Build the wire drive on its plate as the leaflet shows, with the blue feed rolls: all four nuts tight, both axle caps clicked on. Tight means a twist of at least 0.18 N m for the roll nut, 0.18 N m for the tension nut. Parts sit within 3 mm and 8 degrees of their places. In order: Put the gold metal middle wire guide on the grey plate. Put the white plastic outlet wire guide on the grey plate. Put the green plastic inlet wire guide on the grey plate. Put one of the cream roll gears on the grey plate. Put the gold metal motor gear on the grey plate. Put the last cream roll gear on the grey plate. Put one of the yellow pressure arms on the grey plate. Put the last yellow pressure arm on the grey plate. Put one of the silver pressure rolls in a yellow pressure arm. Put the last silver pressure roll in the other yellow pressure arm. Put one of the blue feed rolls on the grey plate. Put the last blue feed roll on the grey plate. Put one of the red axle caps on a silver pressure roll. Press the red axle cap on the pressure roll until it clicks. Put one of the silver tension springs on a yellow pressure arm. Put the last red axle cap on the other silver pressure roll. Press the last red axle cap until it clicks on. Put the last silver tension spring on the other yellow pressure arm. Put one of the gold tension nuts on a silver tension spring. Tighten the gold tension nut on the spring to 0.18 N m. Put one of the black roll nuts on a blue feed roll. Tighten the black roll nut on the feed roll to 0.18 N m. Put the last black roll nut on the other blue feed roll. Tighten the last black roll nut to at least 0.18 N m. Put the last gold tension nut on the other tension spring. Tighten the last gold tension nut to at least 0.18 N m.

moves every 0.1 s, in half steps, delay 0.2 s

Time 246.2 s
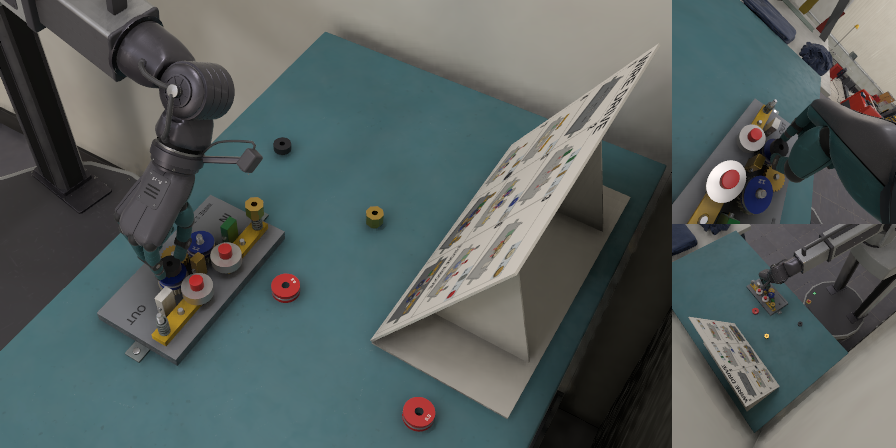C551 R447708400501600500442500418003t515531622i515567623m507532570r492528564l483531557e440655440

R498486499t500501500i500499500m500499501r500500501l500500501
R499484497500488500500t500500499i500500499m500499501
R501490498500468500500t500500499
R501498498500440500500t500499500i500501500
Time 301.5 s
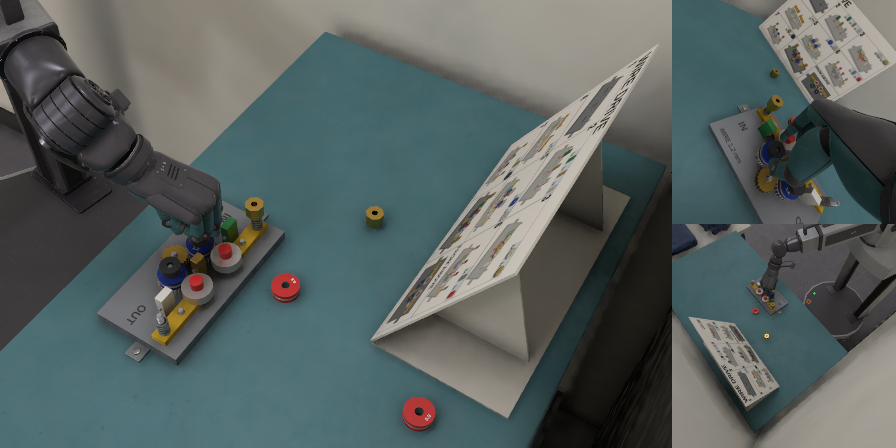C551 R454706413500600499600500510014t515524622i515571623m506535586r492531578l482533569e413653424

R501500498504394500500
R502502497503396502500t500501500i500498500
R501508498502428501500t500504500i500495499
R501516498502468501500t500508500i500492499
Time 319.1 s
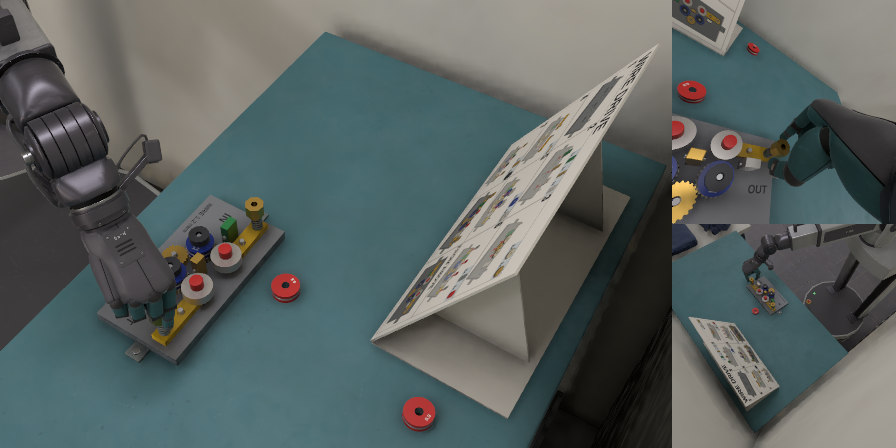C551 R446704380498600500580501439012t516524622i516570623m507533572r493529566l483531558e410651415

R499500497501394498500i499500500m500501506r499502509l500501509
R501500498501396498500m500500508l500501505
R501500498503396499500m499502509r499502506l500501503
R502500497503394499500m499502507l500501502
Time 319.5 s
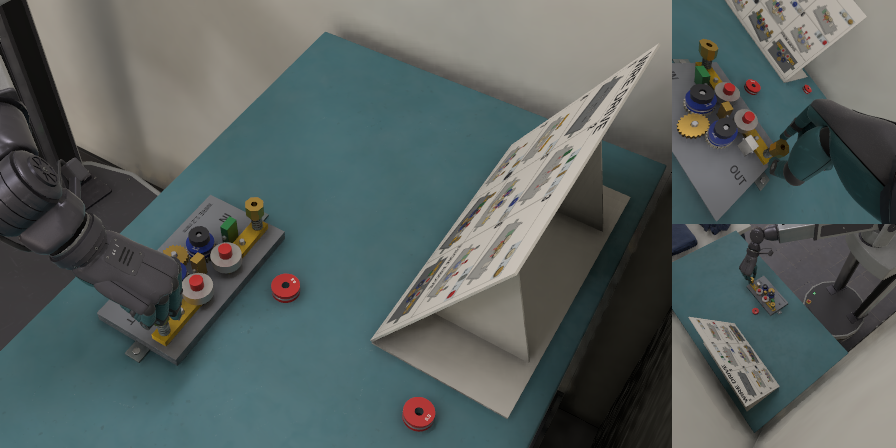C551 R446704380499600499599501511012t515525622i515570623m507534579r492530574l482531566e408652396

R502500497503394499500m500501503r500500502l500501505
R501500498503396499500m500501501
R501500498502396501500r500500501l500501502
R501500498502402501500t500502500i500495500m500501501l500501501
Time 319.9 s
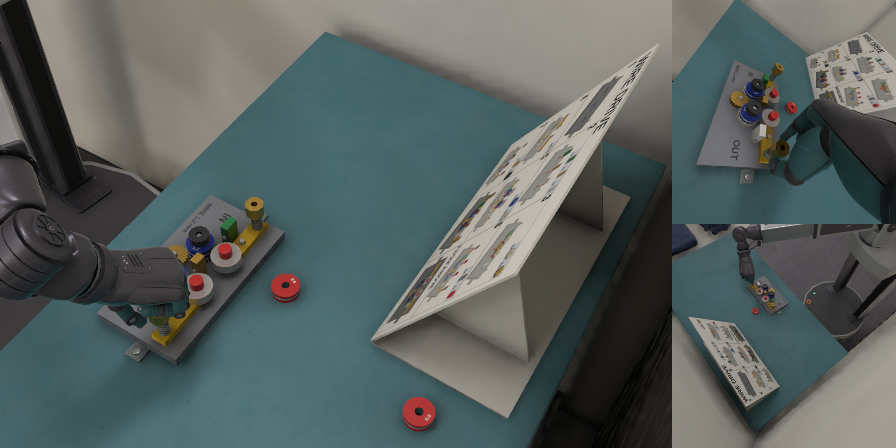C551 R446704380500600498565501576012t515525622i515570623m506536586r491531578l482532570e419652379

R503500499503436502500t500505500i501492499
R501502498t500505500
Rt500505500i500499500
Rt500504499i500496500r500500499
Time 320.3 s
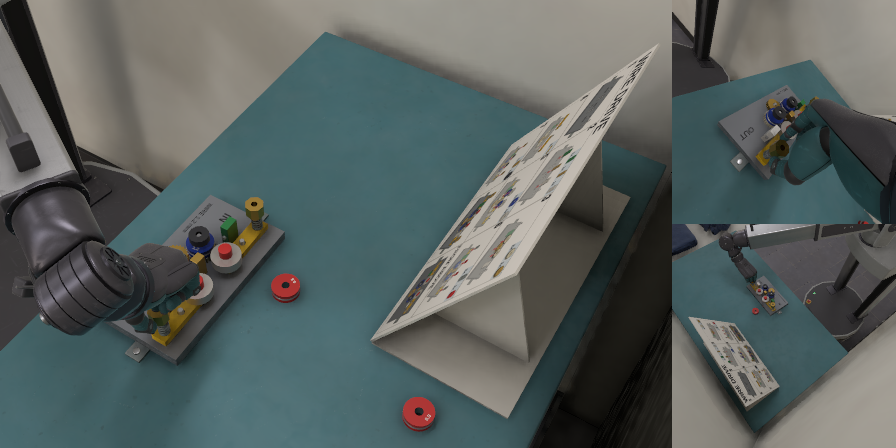C551 R446704380500600500524500597008t515528622i515566623m506537587r491531579l482532570e430652373

R500502500500500500500t501511496i502489498m500498496r500499496l501499498
R502502501500502500500t502517494i503481496l501499496
R501500498500520500500t502517493i503481495m500498496r500499496l502499496
R501500498500544500500t502519493i503481495m500498496r500499496l502500496
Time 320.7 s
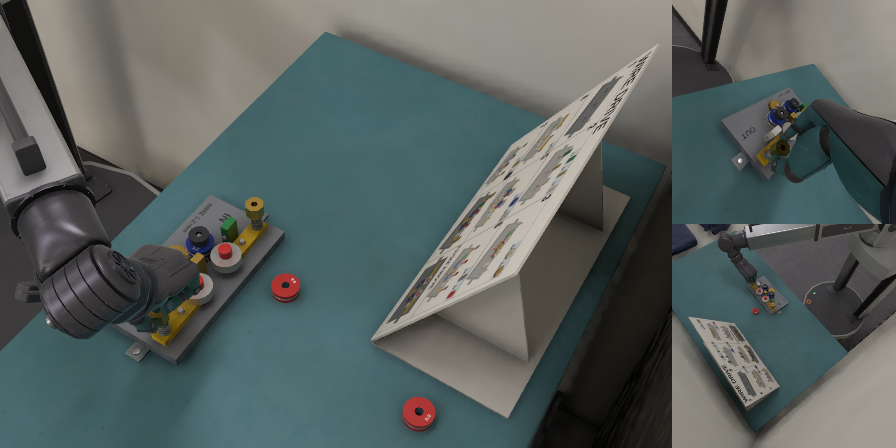C551 R446704380500600500524500597006t515529622i515565623m506536585r491531577l482532569e430653373

R500500500500572500500m500498496r500499496l502500496
R500500500500592500500t501513496i501487497m500499496r500499496l501499496
R501500498500600500500t501511497i500489498m500499496r500499496l500499496
R499500497498604499500t502513496i501487497m500499496r500499496l500499496
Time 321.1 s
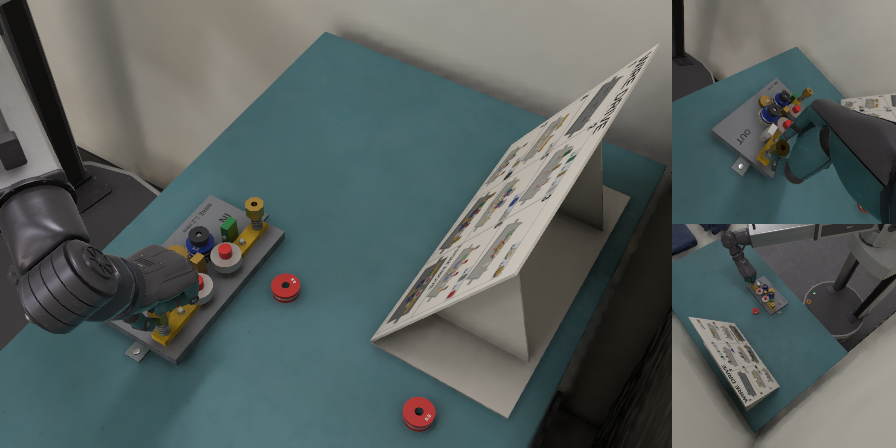C551 R446704380499600500559501581004t515529622i517564623m506533580r491530573l484531563e420653378

R498500499498604499500t502515495i502484496m500499496r500499496
R498500499498604499500t502517495i503483496m500499496r500499496l501500498
R498500499498604499500t502519494i503481495m500499496r500500496l500501498
R500498500497604501500t502518494m500500496r500500496
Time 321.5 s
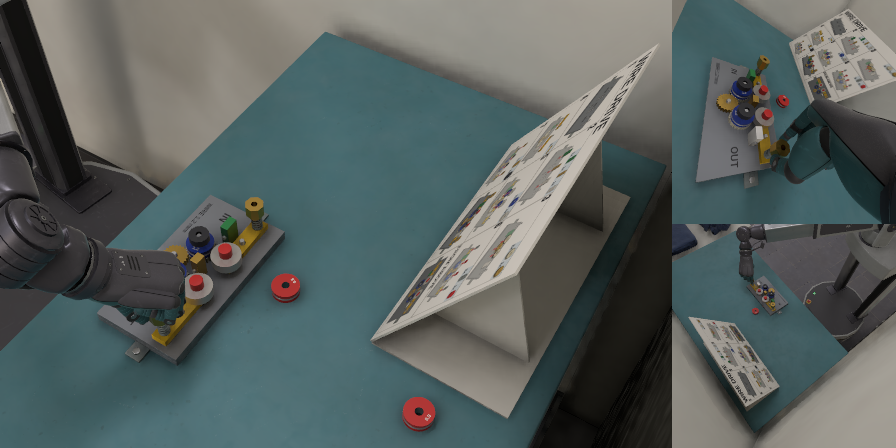C551 R446704380499600501598501519004t515529622i515565623m507532575r492528569l483530559e408652395

R500500500497604501500
R500500500497604501500m500501498r500500497
R498498499497602501500
R500500500497602501500
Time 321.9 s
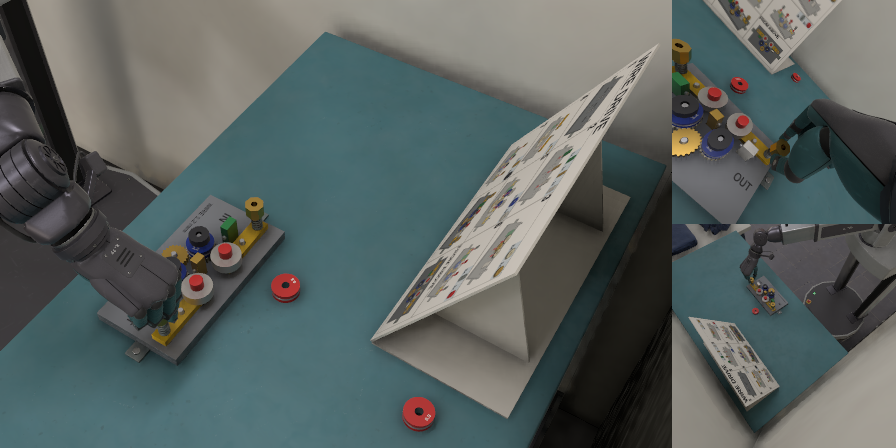C551 R446704380500600501584501447003t515530622i516565623m507532571r492528566l483531557e409652414

R500500500499604502500
R500500500499604502500
R498500499498604503500
R498500499498604503500
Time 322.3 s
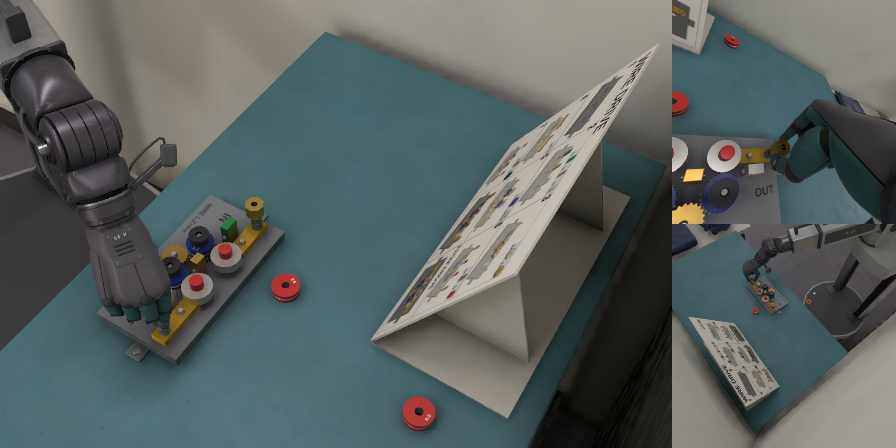C551 R446704380501600502525502403003t515531622i516566623m507533571r492528565l483531556e422652425

R498500499500604504500
R498500499500598504500
R500498500500564504500
hold
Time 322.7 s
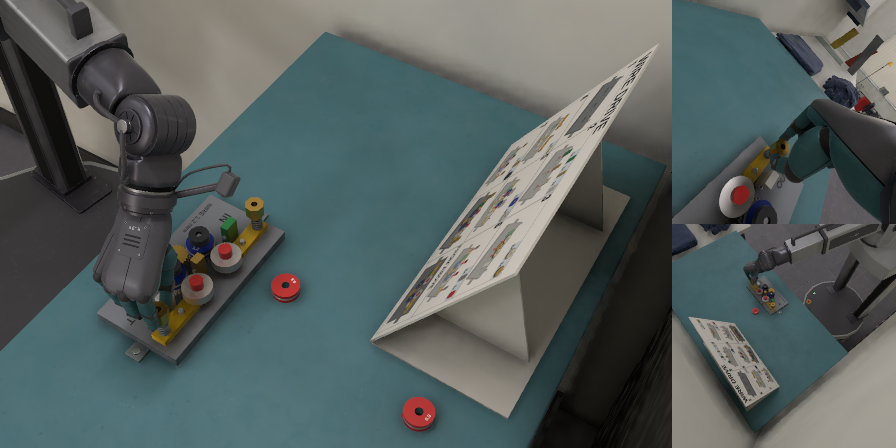C551 R446704380502600500453501412003t516530622i516565623m507533571r492528565l483531556e440652422

Rt500514495i502483496m500500499r500501498
Rt500512496i502485497
Rt500510497i501488498
R500498500t500504499i501496499m500500501r500499500
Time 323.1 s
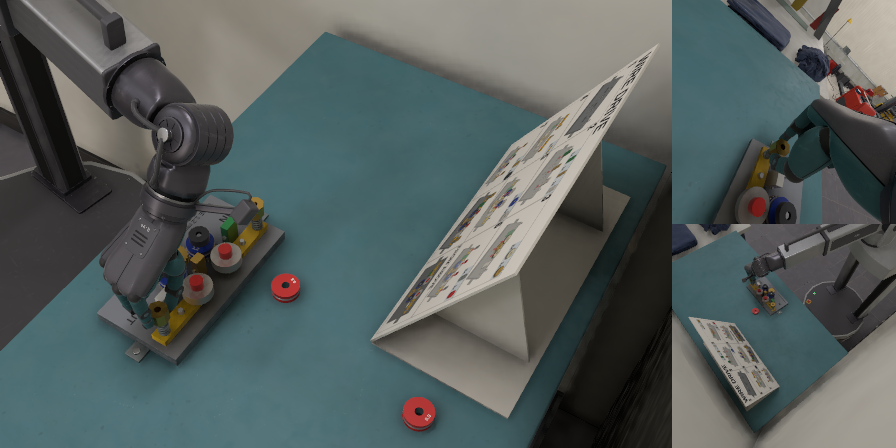C551 R446704379500600500437500423004t516530622i515565623m507533570r492529565l483531556e443652421

R501498498500496500500t500501500i500501500l500500501
R501496498500476500500t500500499i500501500l500500501
R500498500500452500500t500500499i500501500l500500499
R500500500501422498500t500499500i500501500l500500499
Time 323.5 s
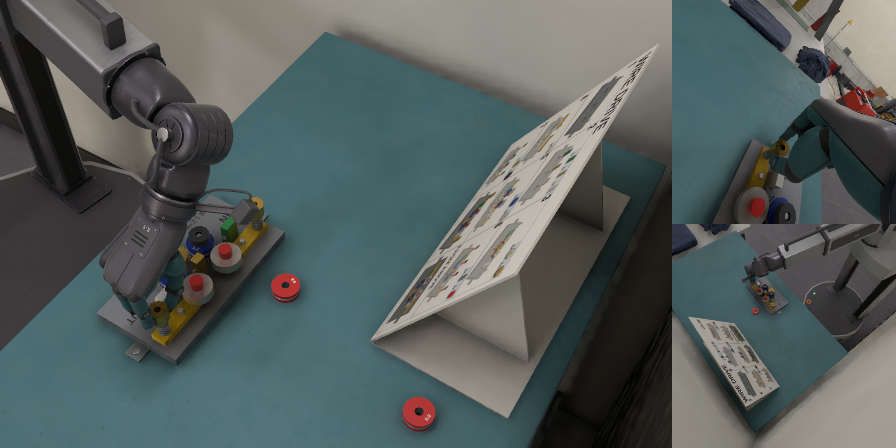C551 R446704379500600500446500416006t516528622i516567623m507533571r492528565l483531557e442652421

R500500500501398498500t500497500i500503500
R498498499500386500500i500504500
R498498499498386499500l500500501
R499500497499388497500t500498500i500501500m500500501r500501502l500500502
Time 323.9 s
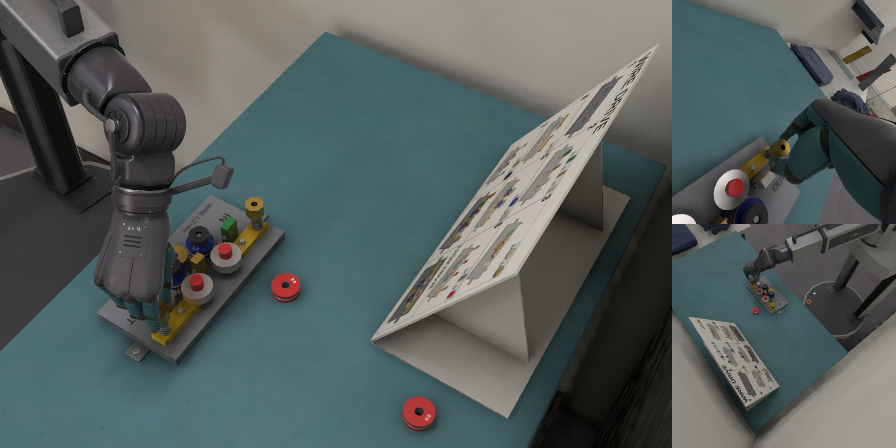C551 R446704380499600501515501401010t516526622i516570623m507533571r492528565l483531556e426651425

R499500497500390496500t499499500m500502505r500500503l500500504
R497498496499388497500m500502510r499502507l500500507
R498498495499386497500m500501506l500500510
R500500496502386497500i499499500m500500508r500501505l500500505
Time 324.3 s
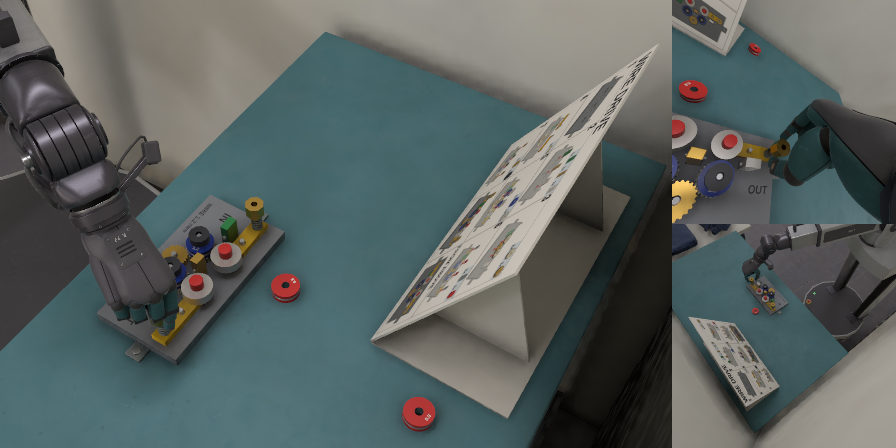C551 R446704380498600500575502434012t516525622i516571623m507534576r492528568l482531559e410651416

R502500497502384497500m500501506r500501503l500500505
R502500497502384497500r500501503l500500504
R500500496503384499500r500501503
R500500496503384499500m499501503r500501503l500501502
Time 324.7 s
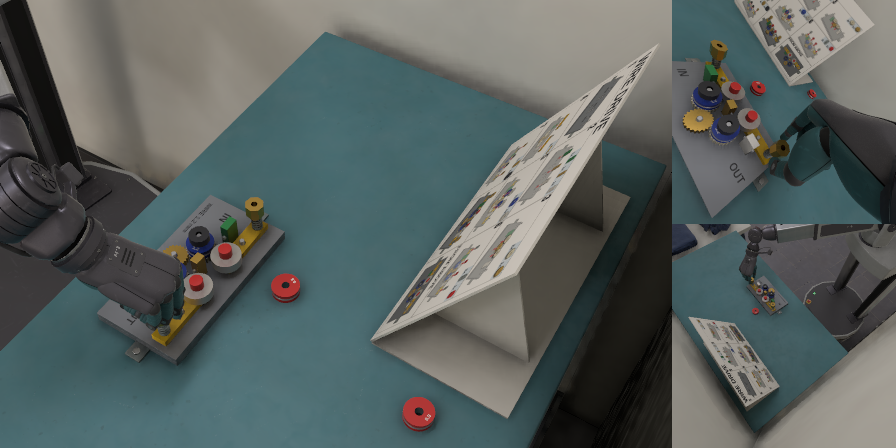C551 R446704380499600499599501512012t515525622i515570623m507535584r492530575l482531566e408652395

R501498498503384499500l500501502
R503500499503384499500l500501502
R501500498502390501500t499501500i500498500l500501502
R502502497502426501500t500504500i501495499
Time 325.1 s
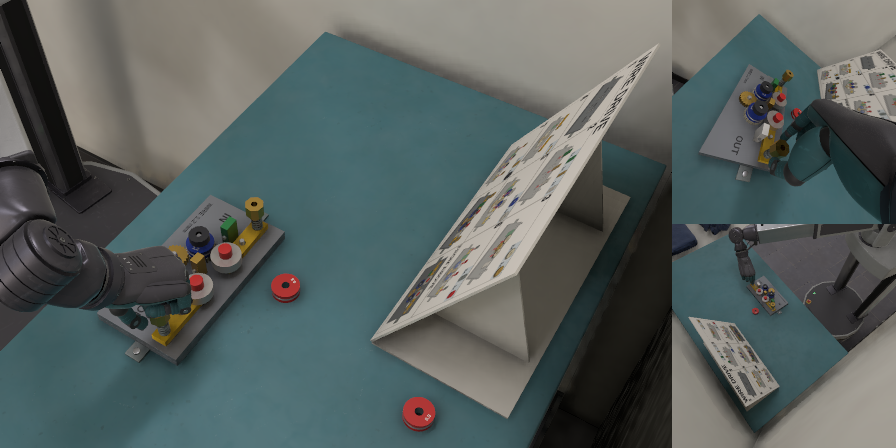C551 R446704380500600499558501581013t515525622i515570623m506536587r492531578l482532569e421652377

hold
R500502500t500504500i500496499
Rt500504500i500505500
Rt500501500i500504501
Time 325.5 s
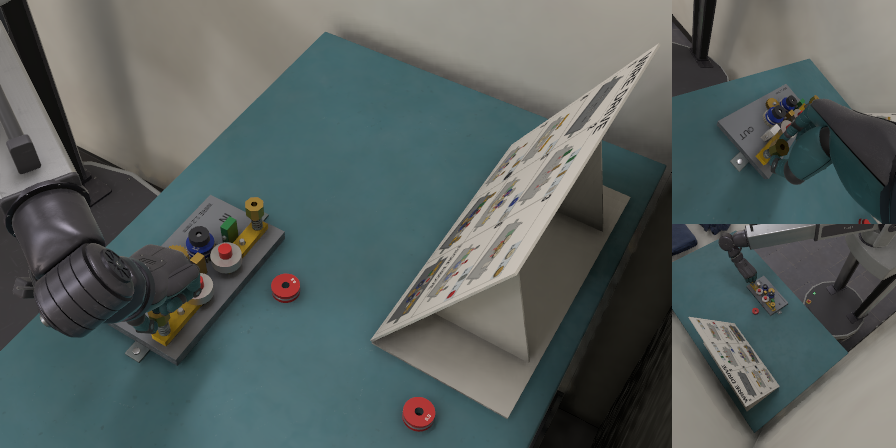C551 R446704380500600499529501596007t515528622i515566622m506536587r492531578l482532570e429653374

R501500498502502501500t501508498i501497500m500499498r500499498l501500499
R501500498502520501500t501514495i501487498m501498496r500499496l501499496
R500500500500544500500t502517493i502484496m501498496l502499496
R500500500498576499500t502518493i502485496m501498496r500499496l502499496
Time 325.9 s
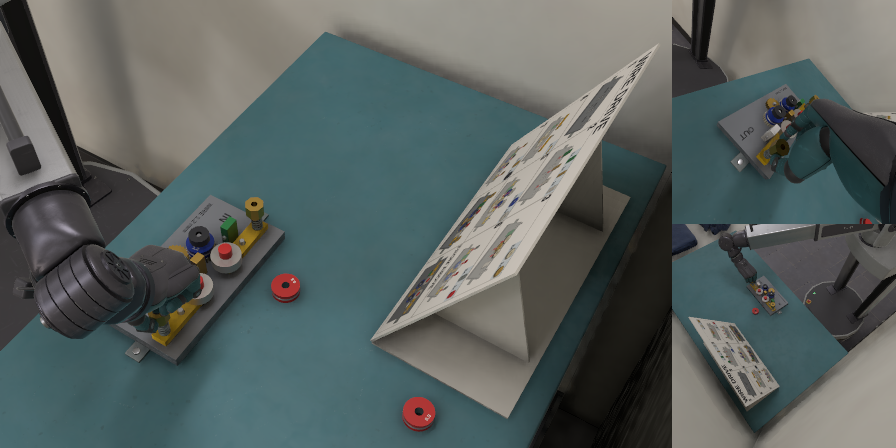C551 R446704379500600500539500592004t515531621i516565623m506535585r492531576l482532568e428653373

R500500500500600500500m500498496r500499496l502500496
R500498500500612500500t503517494m500498496r500499496l501499496
R500498500498614499500m500499496r500499496l501499496
R500498500498614499500m500499496r500499496l500499496
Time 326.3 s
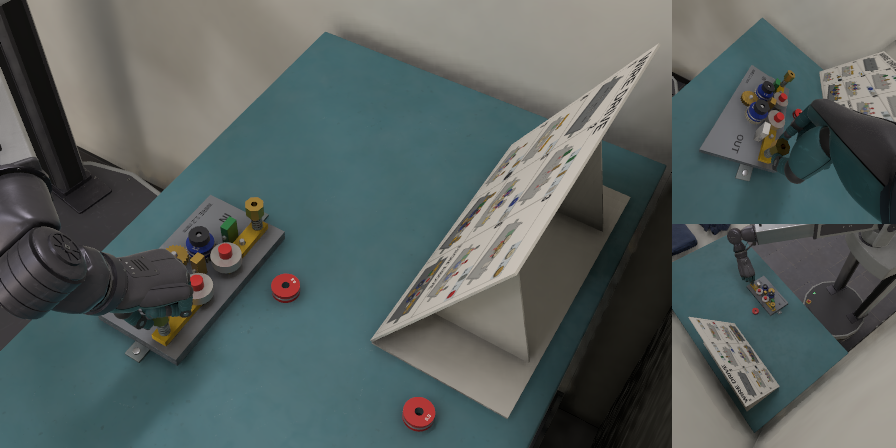C551 R446705379499600500584501554002t514531621i516565622m507533580r492530572l484531563e414653383

R500498500498616499500m500499496r500499496
R502498501498616499500m500499496r500499496
R502498501498614499500m500499496r500499496l500501498
R502498501497612501500
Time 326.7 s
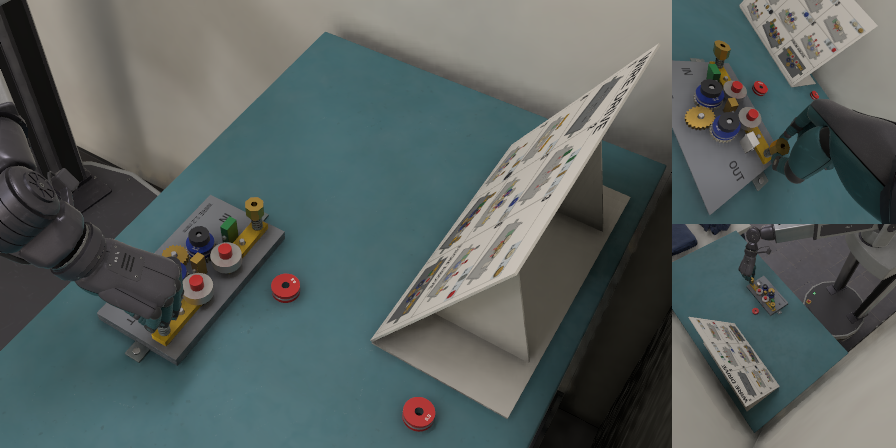C551 R446705379499600502593502464002t514531621i516565622m507531575r492528568l483530559e407652404

R502498501497610501500t504517494m500500497r500500497
R502498501496610500500
R503498499497608501500
R503498499498610503500m500501498r500501498
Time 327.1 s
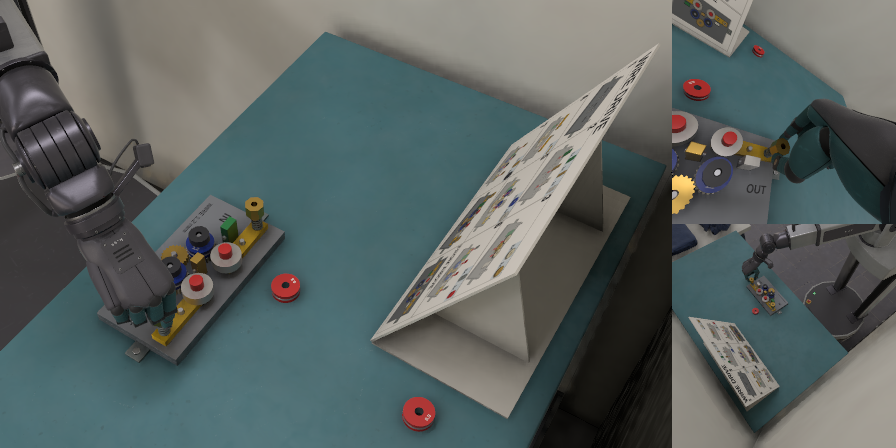C551 R446705380500600502539501408001t515532621i516566622m507531572r492528565l483531557e415652421

R503498499498614503500
R504498497498616503500
R502498497498614503500
R502498497498582503500
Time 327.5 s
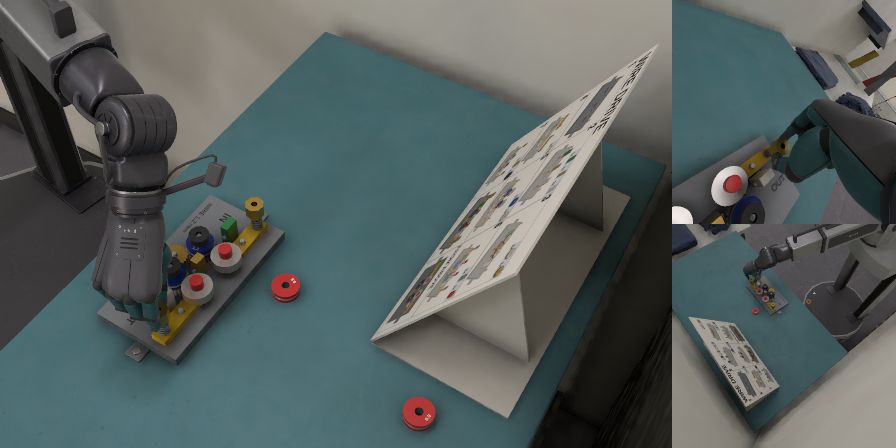C551 R446705380501600501469502405002t515532621i516565622m507532570r492529565l483531557e433652424

R501498498498538503500
hold
hold
Rt504515495i502486497r500500498
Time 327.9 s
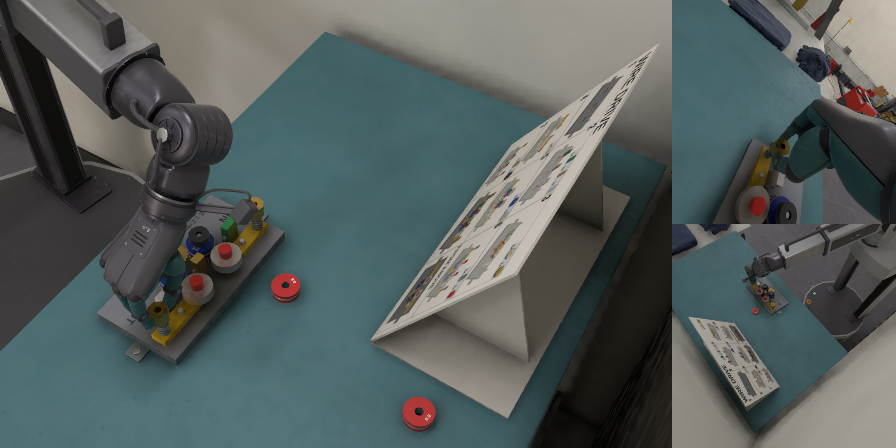C551 R446705380500600500437500423002t515532621i516565622m507532570r492529565l483531557e443653421

R501496498502496501500t502507498i501494499r500500499
R501496498500476500500t500499500i499500500r500500501
R501496498501452498500i500501500r500500501
R498498499501422498500r499500500
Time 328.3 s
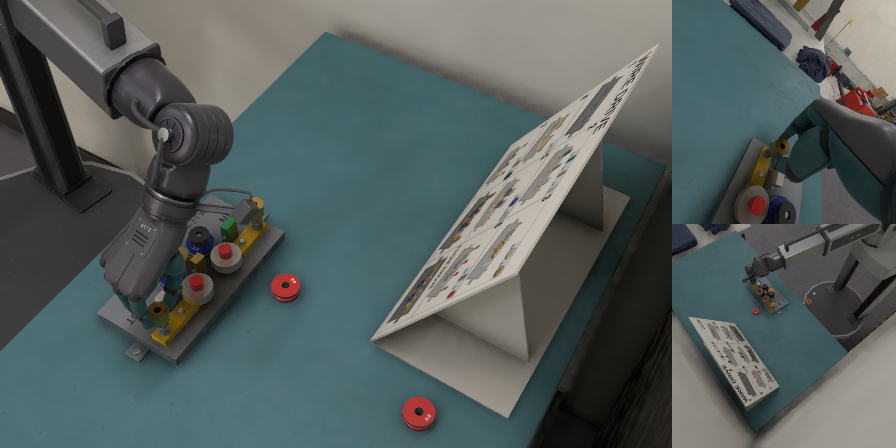C551 R446704380500600500442500418003t515531622i516566623m507532570r492529565l483531557e442652422

R498500499500400500500t500499500i501500500r500500499
R498500499500388500500
R500500500499386497500
R498498499499388497500
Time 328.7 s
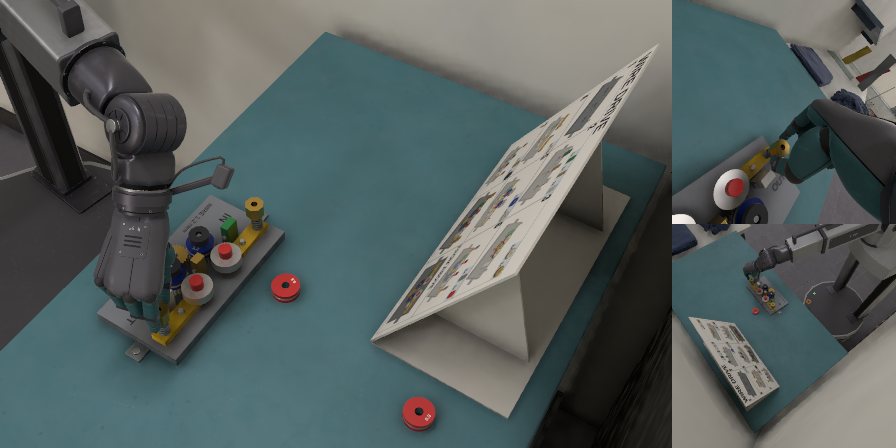C551 R447704380499600501515501401006t515529622i516568623m507532570r493529565l483531557e426652425

R497498498499390497500
R497500496502388497500i499499500
R500500496502386497500
R502500497502386497500
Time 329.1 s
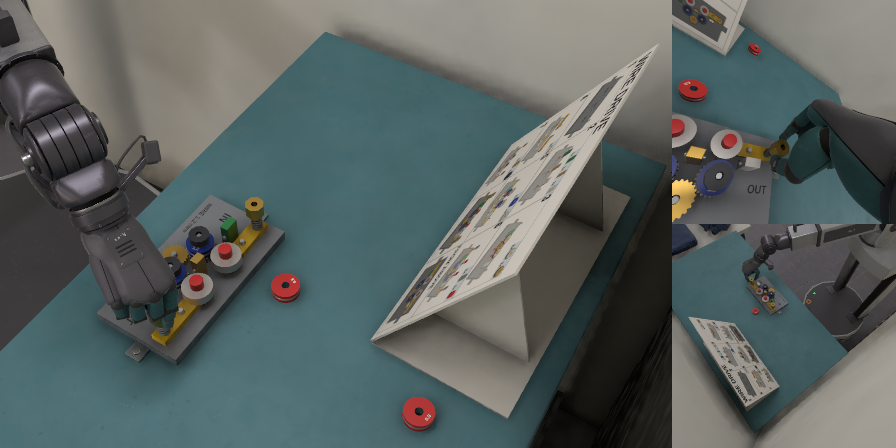C551 R446704380498600500576502435006t515529622i516568623m507532570r493529565l483531557e410651416

R501500498502386497500
R501500498504384497500
R501500498503384499500t499502499
R501500498503384499500i500499499
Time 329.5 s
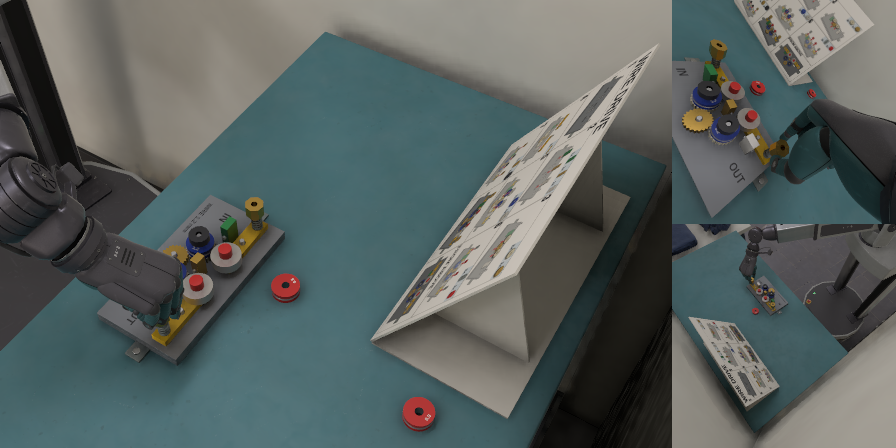C551 R446704380499600499598501522006t515528622i515568623m507532570r493529565l483531557e408652395

R501500498503384499500t500501500i501498500
R503500499504384500500
R503500499503390502500t500499500i499503500m499504516r499503513l499501513
R501502498503426502500t500499500i499501500l499502514
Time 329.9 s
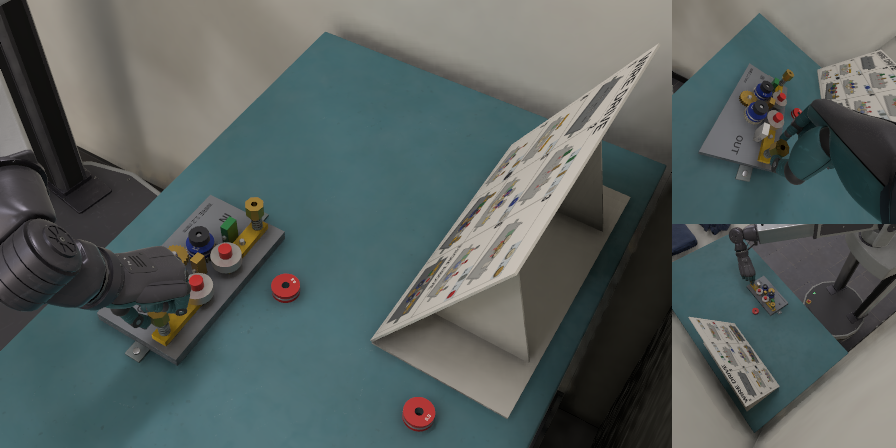C551 R446704380501600498550501587006t515528622i516567623m507532571r493529565l483531557e421652377

Rt500503500i499498500
R500502500t501511497i501489498m500501502r499500501l500501502
Rt502517495i503483497m500498496r500499496l501499496
Rt502518494i503482496l502499496
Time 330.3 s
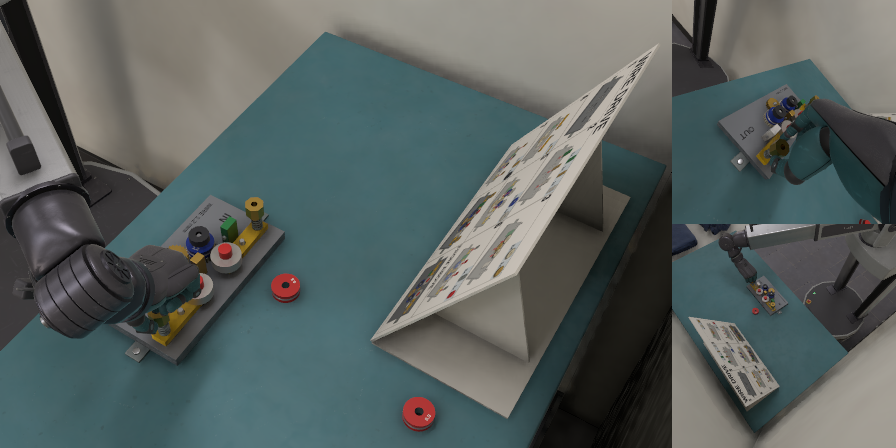C551 R446704379500600500529500596007t515529622i515566623m506536586r492532578l482532570e429653373

R500500500500502500500m500498496r500499496l502500496
R500500500500520500500t502519494i502482496m501499496r500499496l502500496
R500500500500544500500m501499496r500499496
R500500500500574500500i502483496m500499496r500499496l501499496
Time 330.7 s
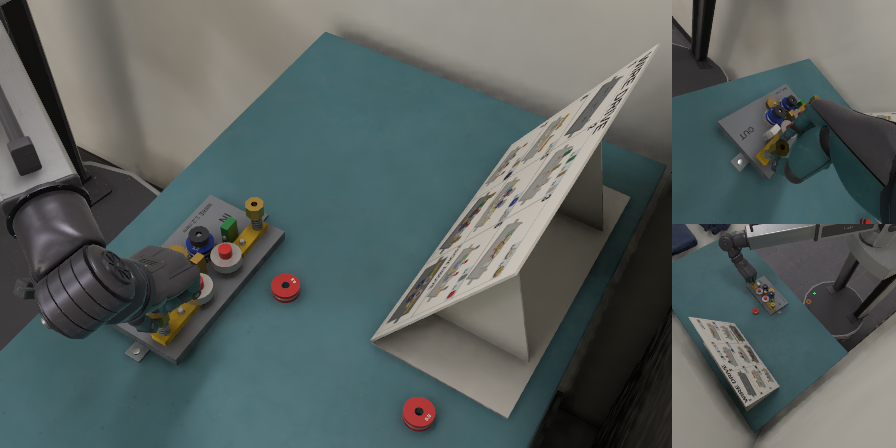C551 R446705380500600500538500592004t515529622i516564623m507533580r492530573l484531564e428653374

R498500499500600500500t503519493m500499496r500499496l500499496
R498500499500612500500t505519493i502485496m500499496r500499496
R498500499500616500500m500499496r500499496l500500497
R500500500498616499500m500499496r500500496
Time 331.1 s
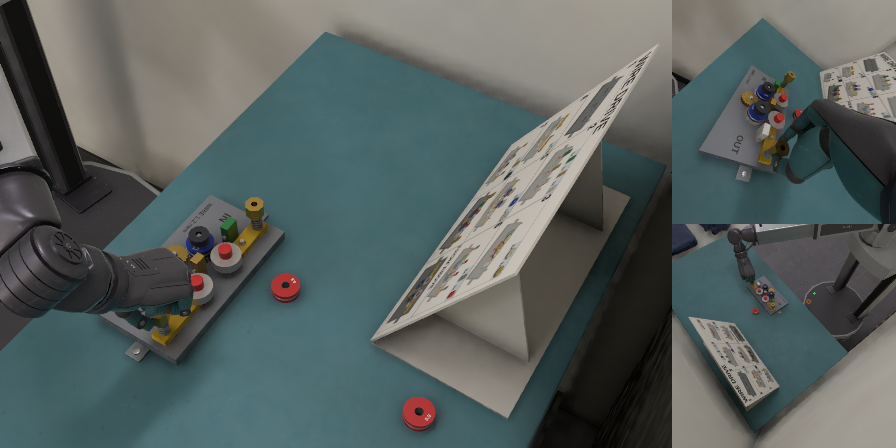C551 R446705380499600500589501545003t513530622i516564622m507532575r492529569l483530559e414653383

R500500500498614499500
R500498500498614499500i502483496m500500497r500500497
R500498500497614501500
R500500500497612501500
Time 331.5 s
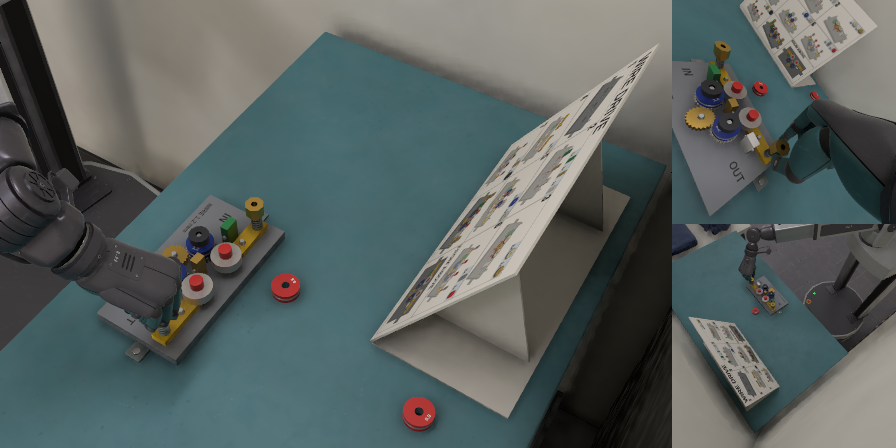C551 R446705379499600502597501474002t514530621i515565623m507532571r492529566l483531557e407652404

R502500501497606501500
R501498503497606501500
R501500503497606501500
R502500501496610503500
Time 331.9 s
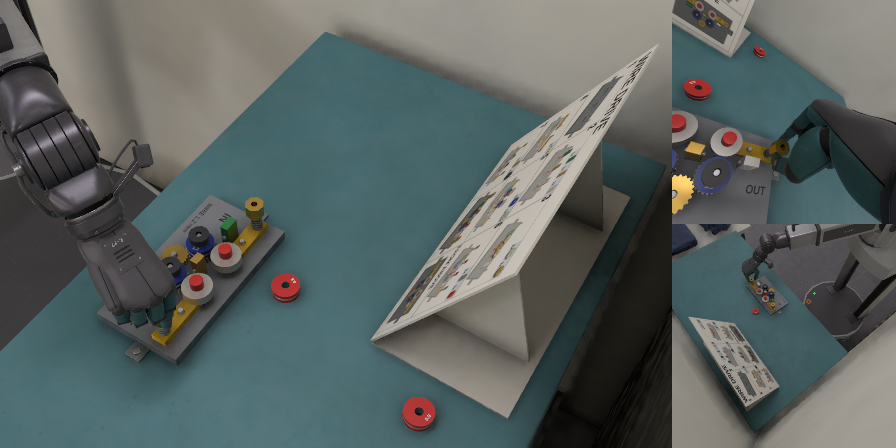C551 R446705379500600502549502413002t514531621i515564623m507532570r492528565l483531557e415652421

R502500501498614503500
R502500501498614503500
R503500499501614503500
R503498499501586503500
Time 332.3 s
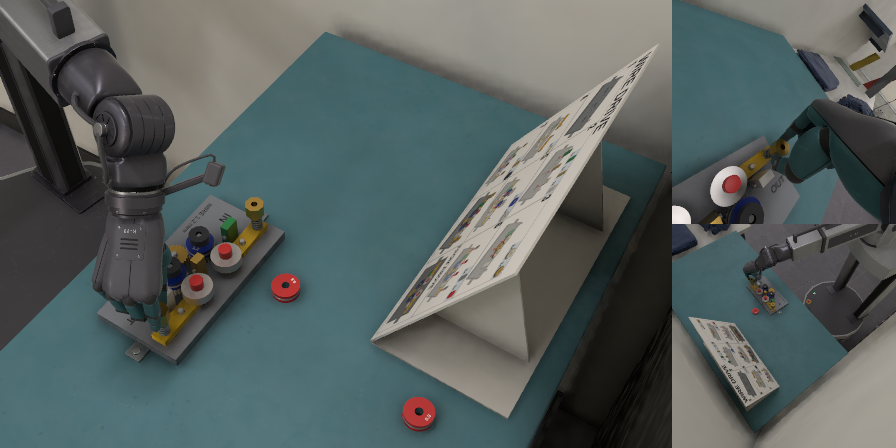C551 R446705379501600500462501408002t515531621i515564622m507532570r492528565l483531557e433652425

R503498499500542504500
hold
Rt505518494r500501497
R500500500500500500500t505517494i502485496r500500498
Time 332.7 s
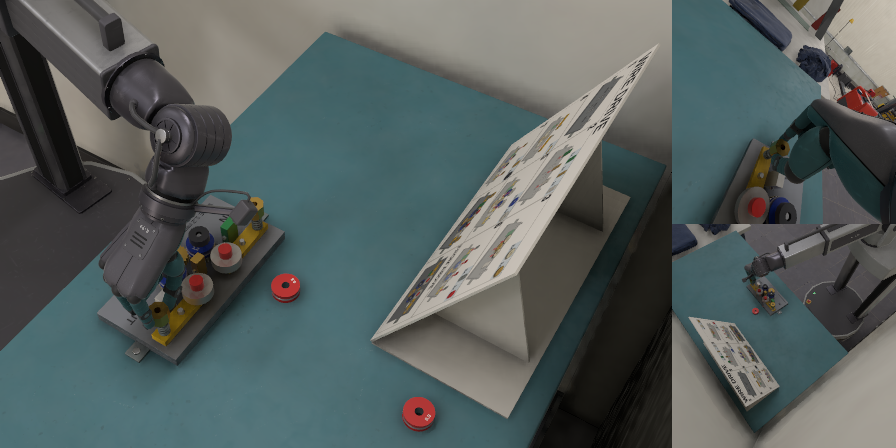C551 R446705379500600500437500422002t514531621i515564622m507532570r492528565l483531557e443653421

R500498500t502508498i501493499r500500499
Rt499500500i500501500r500500501
R503496499502486501500t499500500
R500496500500466500500t500499500
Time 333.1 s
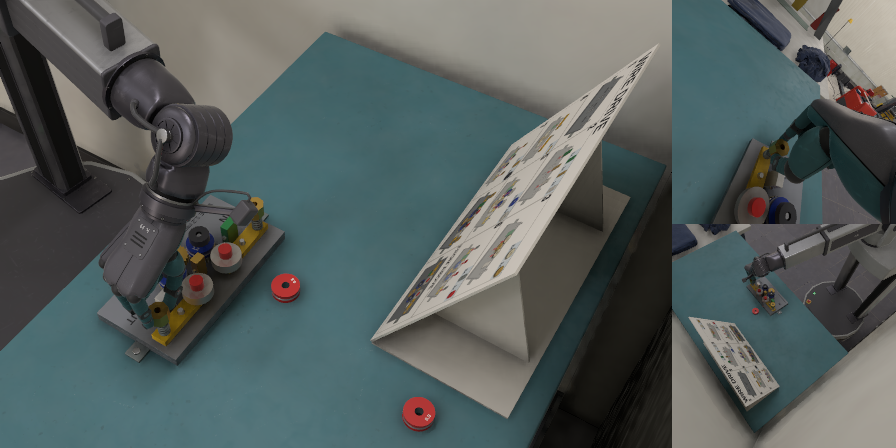C551 R446705379500600500437500422004t514530622i515565623m507532570r492528565l483531557e443652421

R500498500500440500500i500499500
R500500500500416500500t500498499i500501500
R500500500501400498500t500496499i500503500
R498500499501396498500i500503500
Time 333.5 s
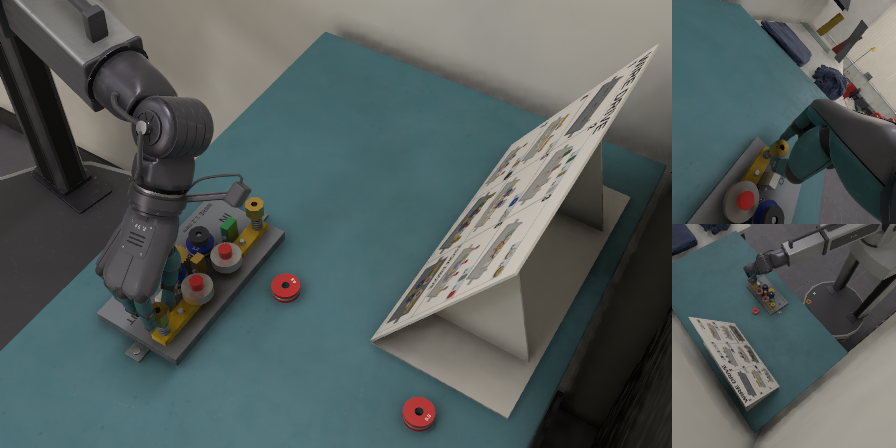C551 R447704380499600501481501402007t514528622i515567623m507532570r492529566l483531557e434652425

R498500499499396497500t500498500i500503500
R497500498499396497500m500502505r499500503l499501504
R497500496499396497500m500501507l500500505
R497500496499396497500i500499500m499503512r499502509l499501509
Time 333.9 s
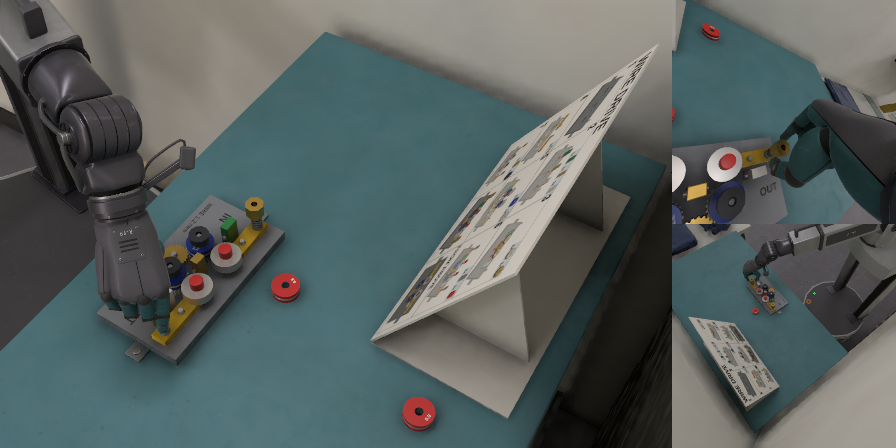C551 R446704380498600501554502416012t514525621i515571623m507533572r492529567l483531559e416652422

R499500497501396498500t501500501i500499500l500500505
R499500497502396497500r500502506
R500500496502396497500m500501503r500501503l500501502
R500500496504396497500m500501503r500501503l500501506
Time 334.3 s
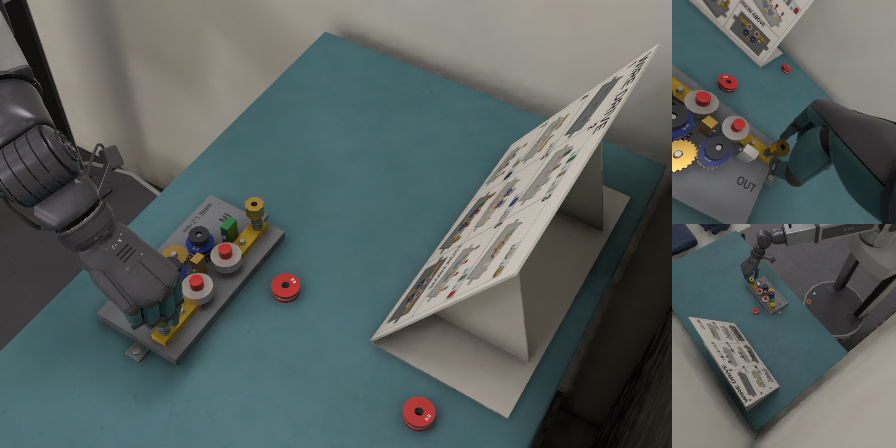C551 R446704380499600499597501475012t515525622i515570623m506535583r491531576l482531565e407652407

R501500498503394499500m500501503
R501500498503394499500m500501503
R501500498503394499500
R501500498503394499500
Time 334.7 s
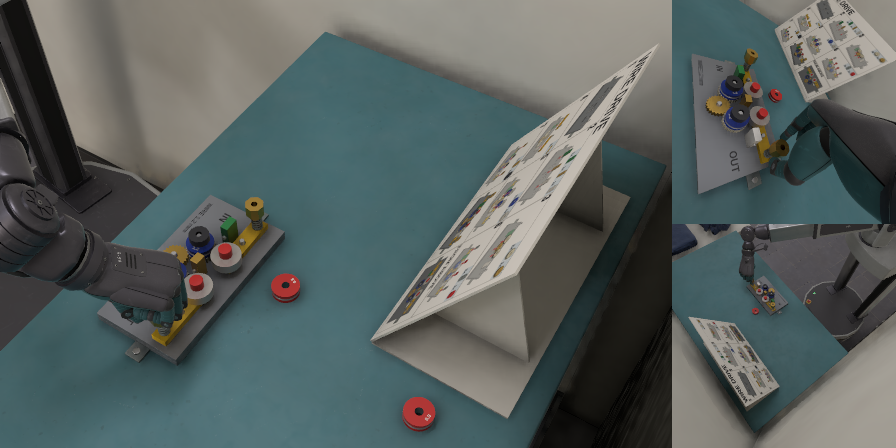C551 R446704380499600498591501540013t515525622i515570623m506536586r491532579l482532570e411652388

R501500498502396501500
R501500498503396502500t500501500
R501500498503422502500t500504500i500497500
R503502499502462501500t500506500i500496500
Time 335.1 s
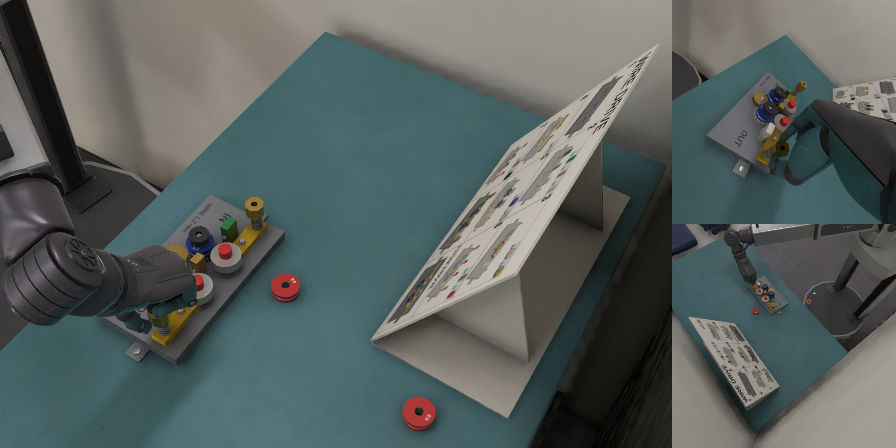C551 R446704380501600499532501595012t515525622i515570623m506536587r491532579l482532570e426653375

R500504500501490503500i500495500
R500502500t500505500i501495500
Rt500500499i501495499
Rt501506498i501495499r500500498
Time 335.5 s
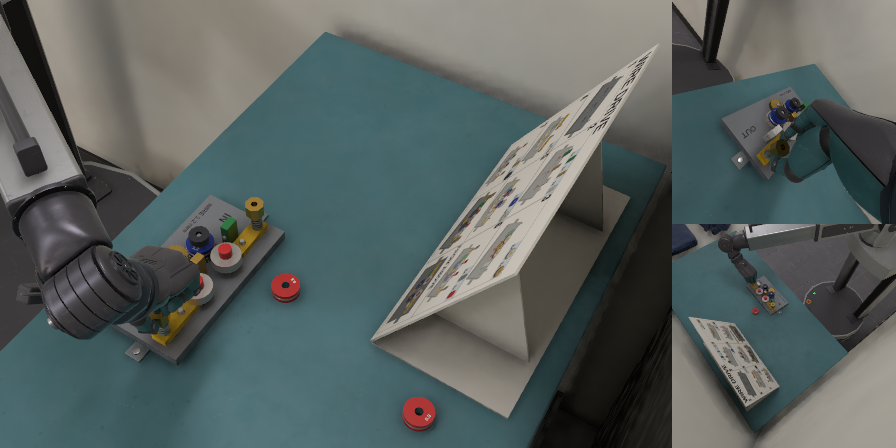C551 R446705379500600499523500597007t515529623i515566623m506536587r491532579l482532570e431653373

R500500500500512500500t501513495i501488497m500499496r500499496l501500497
R501500498500534500500t502520493i502482496m500498496l502499496
R500498500500560500500m500498496r500499496
R498498499500586500500m500498496r500499496l502499496
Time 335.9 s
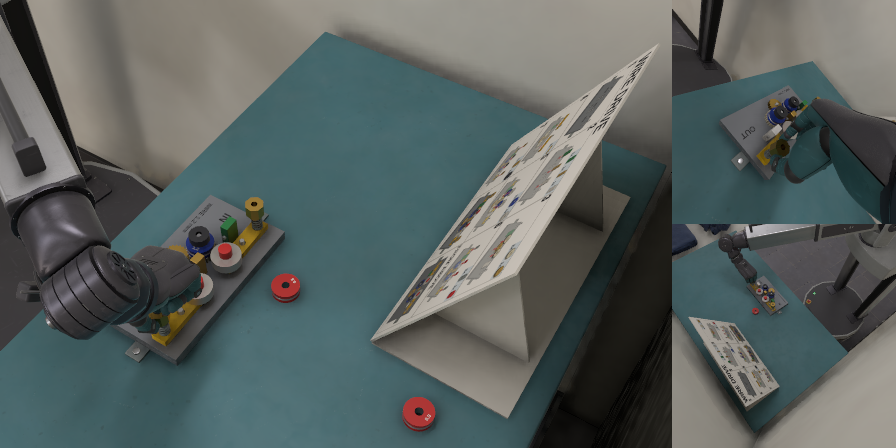C551 R446705379500600500533501594005t515530622i516564622m506535584r491531576l483532568e428653374

R498498499500600500500m500498496r500499496l501499496
R498498499500604500500t503519493m500499496r500499496l501499496
R498498499498604499500m501499496r500499496l501499496
R498498499498604499500m501499496r500499496
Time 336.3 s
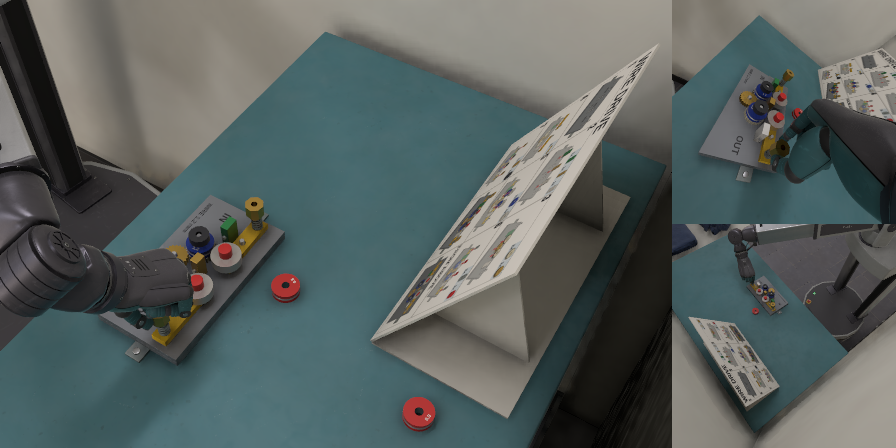C551 R446705380499600500585501553003t514530622i516564622m506533579r492530572l484530563e414653383

R498498499498604499500m500499496r500499496
R498498499498604499500m500499496r500499496l500501499
R497498501497604501500
R497498501497604501500m500500496r500500496l500501499
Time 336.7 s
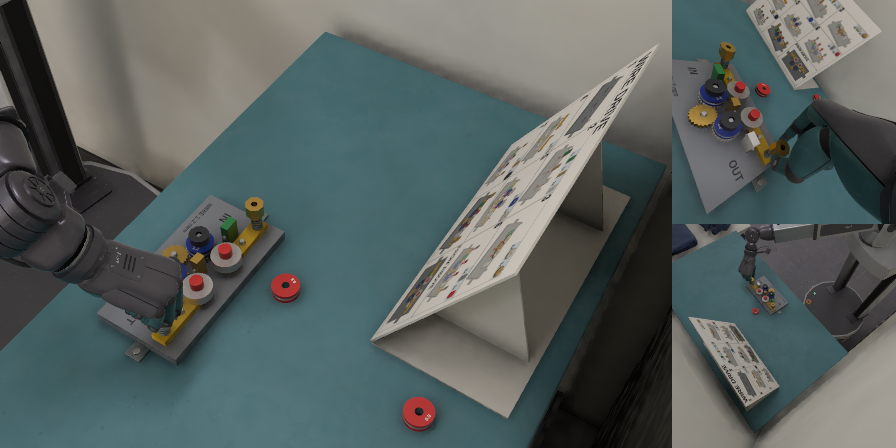C551 R446705379499600501596501471003t515530622i516564622m507532574r492529568l484530559e407653402

R499498502497604501500
R499498502497604501500r500500496l500501499
R501498503497604501500
R501498503499604502500
